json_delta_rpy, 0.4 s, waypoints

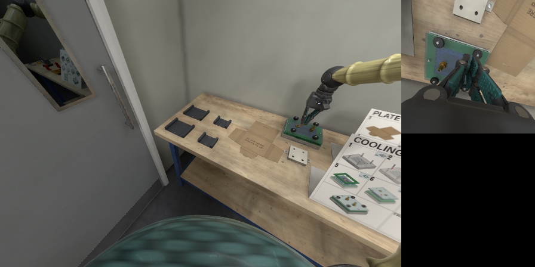R 731 -549 141, 0 0 -100, 50 87 0, 5. Base. Camera 132 2 598, 72 3 -70, 4 -100 0

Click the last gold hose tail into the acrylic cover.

{"arm": {"position": {"x": 45.7, "y": -23.2, "z": -22.3}, "rotation": {"roll": -0.3, "pitch": -0.6, "yaw": 0.0}, "grip": 0.00}}
